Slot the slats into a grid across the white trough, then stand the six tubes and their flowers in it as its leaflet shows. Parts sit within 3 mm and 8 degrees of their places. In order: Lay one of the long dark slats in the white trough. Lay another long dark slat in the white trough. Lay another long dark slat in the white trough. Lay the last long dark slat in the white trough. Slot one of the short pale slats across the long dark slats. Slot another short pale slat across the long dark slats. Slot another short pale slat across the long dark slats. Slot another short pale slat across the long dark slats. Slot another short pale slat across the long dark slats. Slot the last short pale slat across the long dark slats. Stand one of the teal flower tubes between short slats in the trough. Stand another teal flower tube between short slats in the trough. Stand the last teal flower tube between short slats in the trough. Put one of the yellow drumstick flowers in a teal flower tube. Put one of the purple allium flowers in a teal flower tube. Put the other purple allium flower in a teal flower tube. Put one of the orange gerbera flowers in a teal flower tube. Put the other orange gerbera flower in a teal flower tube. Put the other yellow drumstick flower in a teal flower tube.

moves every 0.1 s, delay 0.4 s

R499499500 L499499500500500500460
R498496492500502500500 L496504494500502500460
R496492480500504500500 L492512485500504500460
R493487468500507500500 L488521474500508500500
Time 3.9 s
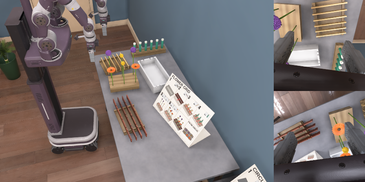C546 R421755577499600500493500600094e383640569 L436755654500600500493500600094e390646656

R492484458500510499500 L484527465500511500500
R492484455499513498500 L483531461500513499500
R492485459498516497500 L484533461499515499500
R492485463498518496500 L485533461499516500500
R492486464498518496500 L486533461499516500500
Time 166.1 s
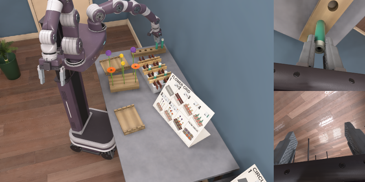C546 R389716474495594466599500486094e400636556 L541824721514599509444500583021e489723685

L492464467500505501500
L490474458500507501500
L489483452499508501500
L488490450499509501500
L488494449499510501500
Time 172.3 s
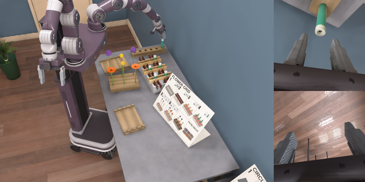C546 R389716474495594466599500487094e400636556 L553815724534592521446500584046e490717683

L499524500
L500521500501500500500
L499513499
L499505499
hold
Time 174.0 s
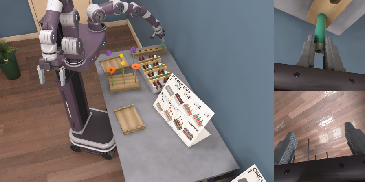C546 R389716474495594466599500486094e400636556 L554826724534591522446500584021e489727682

L493452479499503501500
L491455473499504501500
L490458469500504501500
L489461466500505501500
L488462464499505501500
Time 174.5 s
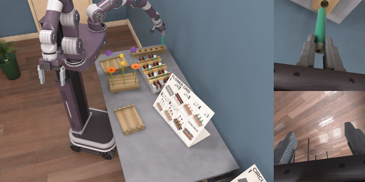C546 R389716474495594466599500486094e400636556 L553806721536591522448500585021e489707681

L488464462499506501500
L488465461499507501500
L488466461499507500500
L488466460500507500500
L488467460500507501500
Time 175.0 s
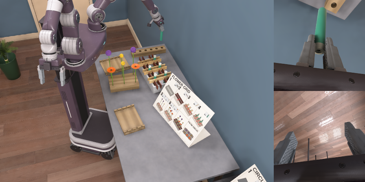C546 R389716474495594466599500486094e400636556 L547784704537591519455500589021e484681671

L487468460499508501500
L488468460499509501500
L489469462499508501500
L490475469500507500500
L493483477500505500500
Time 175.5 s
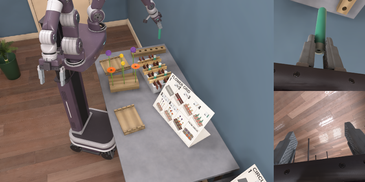C546 R388716473495594466599500486094e400636556 L541765683539591515467499594021e474662659

L496491488
L499497497499501501500
hold
hold
hold
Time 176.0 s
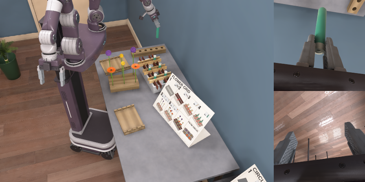C546 R388716473495594466599500486094e400636556 L535751665541591509479499598021e462651649

hold
B497501498
B488502492
B475504483
L495497502500500499500 B462506475
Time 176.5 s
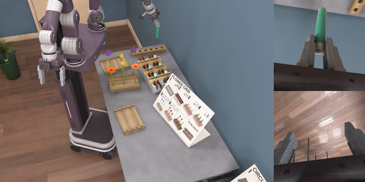C546 R388716473495594466599500486094e400636556 L535751664540591508480500598021e462651649

B452508469
B445510464
B441511461
B440511460
B443511462
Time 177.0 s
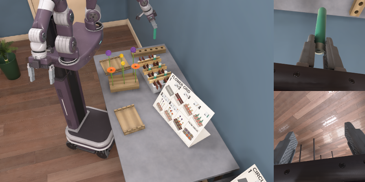C546 R370716479493594466598500480094e388636561 L528751661540591506486499599021e455651651

B448510466
B457507471
B468505478
B481503487
B493501496
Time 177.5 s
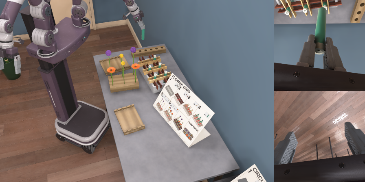C546 R319716503488594468594500465094e349636581 L504750658541591500502500600021e430651658

hold
hold
hold
hold
hold
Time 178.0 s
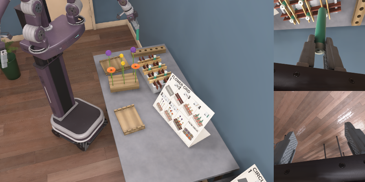C546 R306716511487594468592500461094e339636587 L497750657541591498506500600021e424651661

L498499501
hold
hold
hold
hold
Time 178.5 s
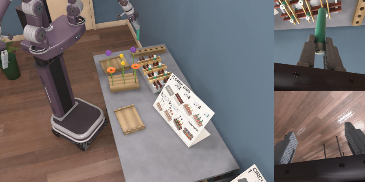C546 R307716510487594468592500461094e339636587 L498750657541591498506500600021e424651661

R499503501e500504500 L499503501e500504500
R499509501e500510500 L499509501e500510500
R499515500e500516500 L499514500e499515500
R500520500e500519500 L500519500e500519500
R500524500e499520499 L500524500e502522500
